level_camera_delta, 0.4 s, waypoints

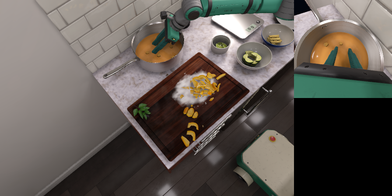R -70 740 645, -63 78 2, 3 0 100, 43. Camera 784, -13 89 43, 99 15 0

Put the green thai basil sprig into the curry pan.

R507461495500504500500
